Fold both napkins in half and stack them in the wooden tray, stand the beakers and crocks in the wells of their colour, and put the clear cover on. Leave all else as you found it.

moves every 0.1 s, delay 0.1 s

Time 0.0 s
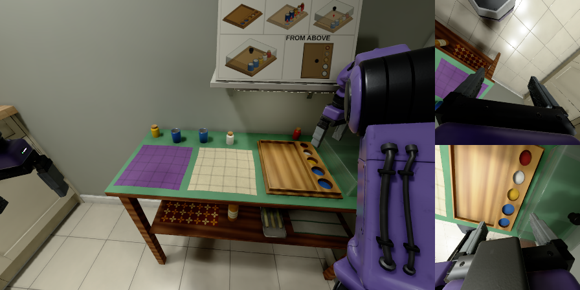C538 R593587365500600500592500538094e550518295 L401576300500600500408500462094e384532218 E477537

hold
B501500495
B505500481
R501500500 B509500462
L501500502 B513499446
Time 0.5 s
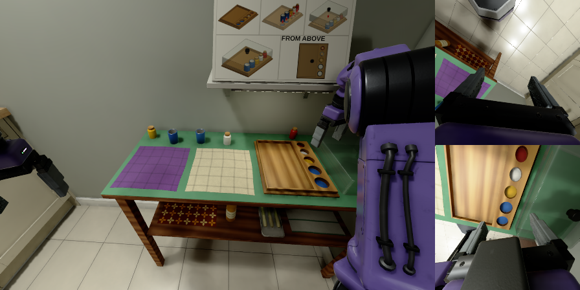C538 R593586366500600500592500538094e549518296 L401576300500600500408500462094e384532217 E477537

R503502501 L502500503 B515499438
B516499436
R501500499 B515499441
B512499450
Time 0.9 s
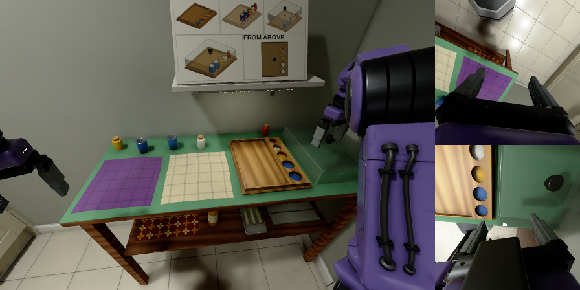C538 R594587365500600500592500538094e548518295 L401576300500600500408500462094e384532215 E477537

B508500466
R499499499 B504500485
R497499500 L499500497
hold
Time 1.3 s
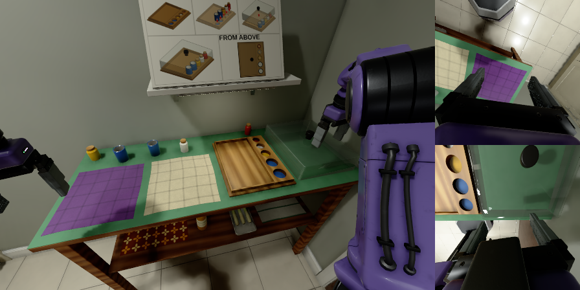C538 R594587365500600500592500538094e550518294 L401576300500600500408500462094e383532218 E477537

R498499500
hold
hold
hold
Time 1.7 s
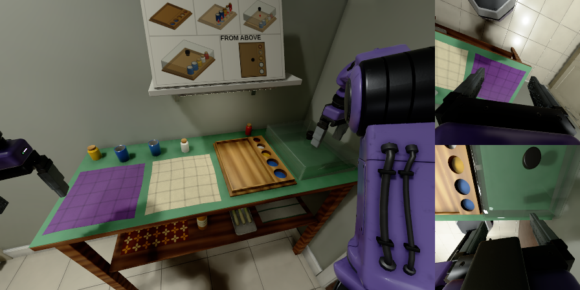C538 R593587365500600500592500538094e550518295 L401576300500600500408500462094e383532218 E477537

hold
hold
R500496500e500496500 L500496500e500496500
R500490500e500490500 L500489500e500490500
R500480500e500481500 L500480500e500481500
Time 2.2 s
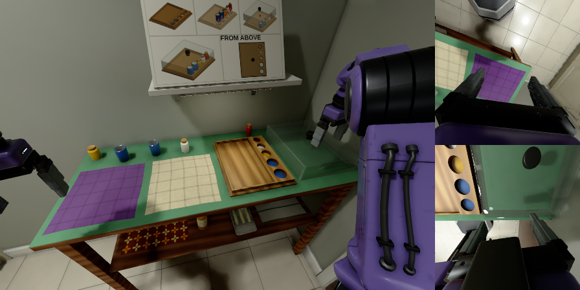C538 R593587365500600500592500538094e550518295 L401576300500600500408500462094e384532218 E477537

R500472500e500475499 L500472500e501474500
R500466500e501471499 L500466500e502470500
R500467500e501471499 L500468500e502469500
R500469500e501471499 L500469499e501470500
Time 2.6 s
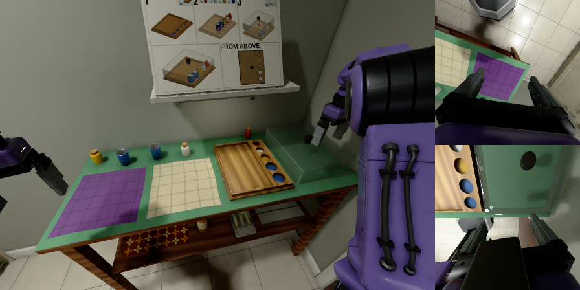C538 R593586365500600500592500538094e550518295 L401575300500600500408500462094e384531218 E477537

R500472500e500472500 L500472499e500472500
R500472500e500472500 L500473500e500472500
R500473500e500472500 L500473500e500472500
R500472500e500472500 L500473500e500472500
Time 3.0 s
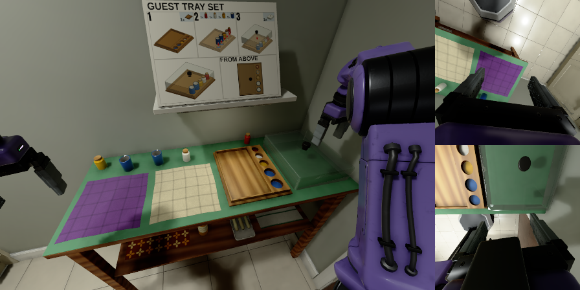C538 R593585365500600500592500538094e550518294 L401574300500600500408500462094e384531218 E477537

R500476500e499472501 L501475500e499473500
R500482499e499476502 L501482500e497478500
hold
hold
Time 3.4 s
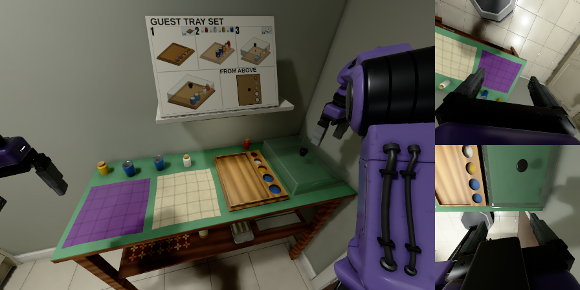C538 R593586365500600500592500538094e550518295 L401575300500600500408500462094e384531218 E477537

hold
hold
hold
E501500
E516505
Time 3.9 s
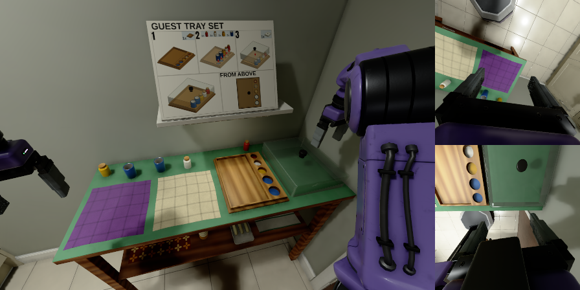C538 R593587365500600500592500538094e550518295 L401576300500600500408500462094e383532218 E477537

E544513
E578524
E606532
E620536
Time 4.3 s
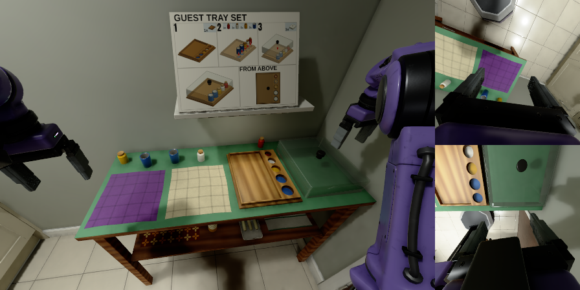C540 R612586350500600500597500525094e559517287 L413575313500600500403500475094e384531235 E485540

E616535
E594528
E559518
hold
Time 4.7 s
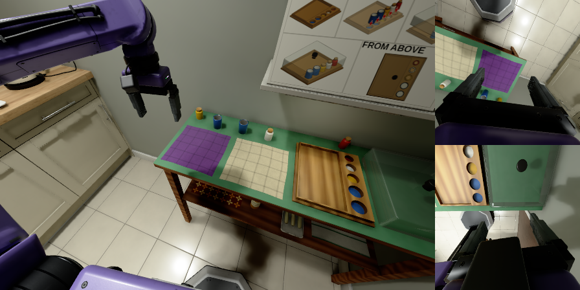C549 R656583285500600500597500477094e580514253 L463572344500600500403500523094e400528288 E513548

hold
hold
hold
hold
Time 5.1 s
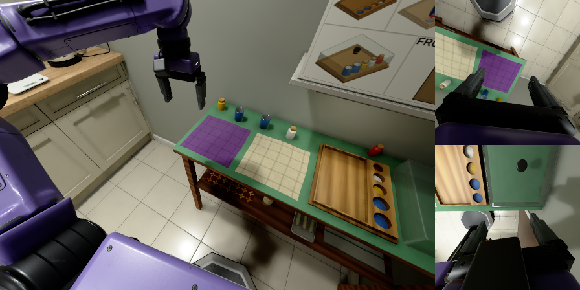C550 R661582269500600500595500467094e582513245 L474571347500600500406500533094e407527298 E519550

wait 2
L501503501500502502500
L504512502501506506500
L508526503502512512500e522493507
L513541504503519519500e536490511
L516555504503527526500e550489514
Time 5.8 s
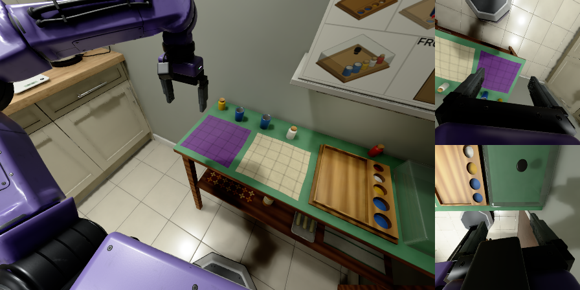C550 R661582269500600500595500467094e582513245 L476574348495600501408495538094e410526300 E519550

L517566503502535532500e563491517
R501500500 L516574502500541535500e572496518
L514577499497546537500e578502516
L512576496495548537500e579508512
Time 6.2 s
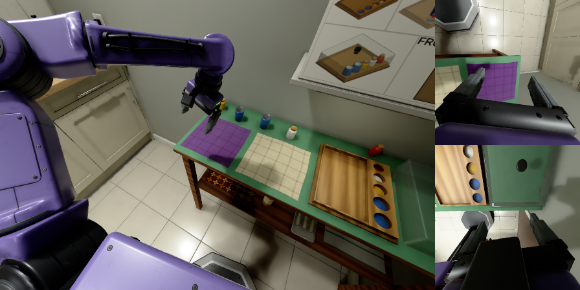C550 R661582269500600500595500467094e582513245 L480590349470595508426471561094e428523305 E519550

L510571493493548535500e576513508
L508563491492545532500e568516504
L506552491491539527500e557516501
L504539492492530521500e543514499
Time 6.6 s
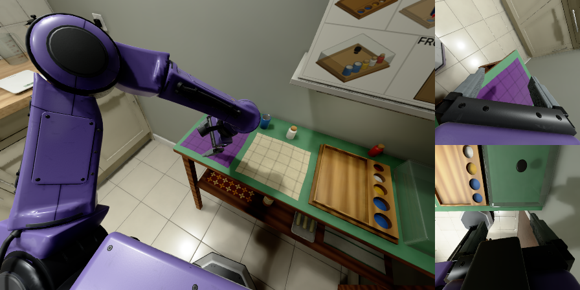C550 R661582269500600500595500467094e582513245 L484614348443578527481456588094e452526308 E519550

L503525495495519513500e528510498
L502513497497510507500
hold
hold
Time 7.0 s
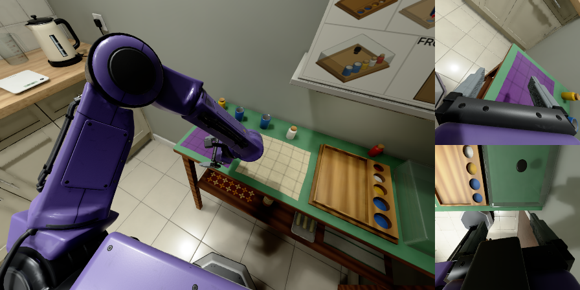C550 R661582269500600500595500467094e582513245 L485627346437566541521464591094e463530308 E519550

hold
hold
R499501501
R497506505
R492514513500499501500e500500500
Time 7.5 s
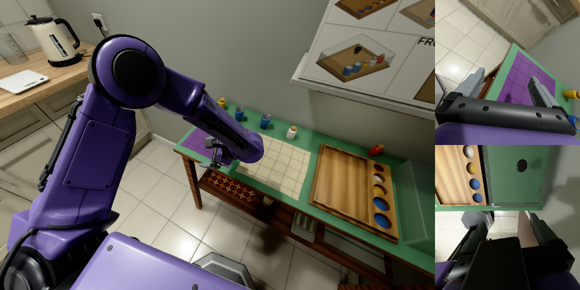C550 R661582269500600500594500467094e582513245 L485627345437566541522464591094e464530308 E519550

R485525523500497501500e501500500
R476535533500495502500e501500499
R465544543500493501500e500500500
R453550552501491501500e500500500
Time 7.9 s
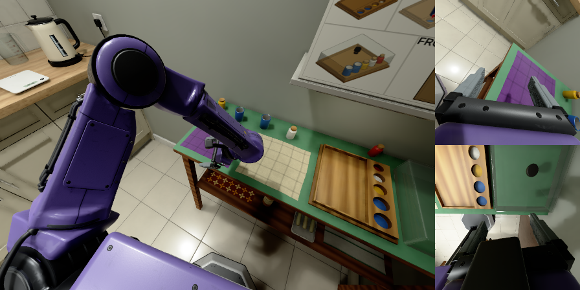C550 R656590276499600500596501470094e582513245 L485627345437566541522464591094e464530308 E519550

R440552560502488500500e500500500
R427551565504485500500e499500500 L499500500
R413548568507482500500e499499499
R401541568510479499500e498498498
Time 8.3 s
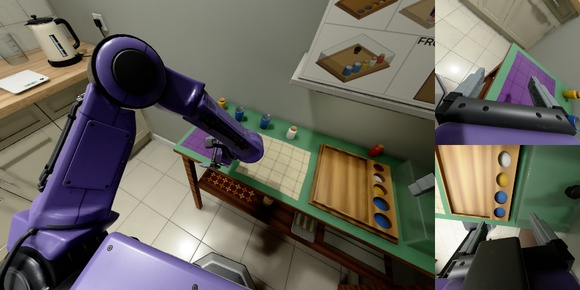C550 R637607295498600501599502483094e582513246 L485627345437566541522464591094e464530307 E519550

R390532566513477500500e498497497
R382522561516476500500e498497496
R378512553518475502500e498497496
R378502543519476503500e498497495
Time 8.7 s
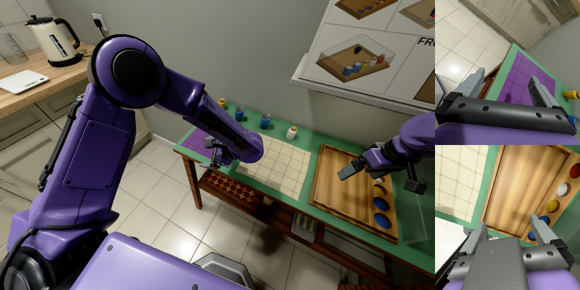C550 R608617314498599512600502505094e581513246 L485627345437566541522464591094e464530307 E519550

R385494532519477505500e499497494
R395489521518479506500e500497494
R411487513516482506500e501497495
R431488507512486505500e502498496
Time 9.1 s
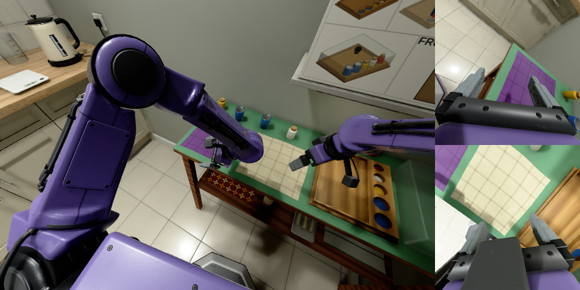C550 R568617326488594531595501533094e580512245 L485627345437566541522464591094e464530307 E519550

R453491503508490504500e502499497
R474495501
hold
R496499500501499501500
